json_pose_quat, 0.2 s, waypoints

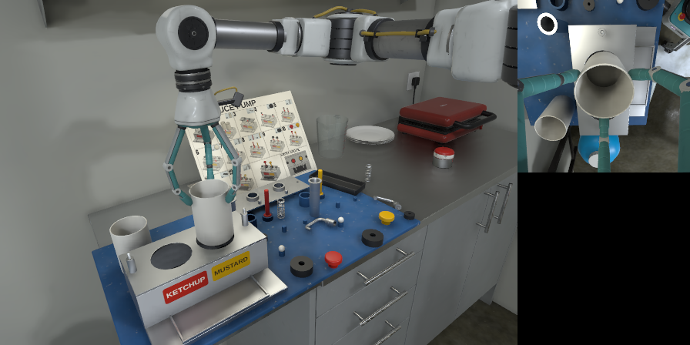R 487 -371 212, 0 0 -100, -3 100 0, 71, tips 0 -42 199, 37 22 199, -35 21 199. Base. Camera 381 203 525, 1 -90 -43, -100 2 -6
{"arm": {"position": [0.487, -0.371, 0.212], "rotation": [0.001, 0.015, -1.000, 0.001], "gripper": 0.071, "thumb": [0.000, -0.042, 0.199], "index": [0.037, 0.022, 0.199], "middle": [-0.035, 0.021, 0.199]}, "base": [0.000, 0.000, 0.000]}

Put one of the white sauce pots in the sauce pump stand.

{"arm": {"position": [0.487, -0.371, 0.208], "gripper": 0.056, "thumb": [0.000, -0.021, 0.196], "index": [0.011, 0.006, 0.193], "middle": [-0.011, 0.007, 0.193]}}
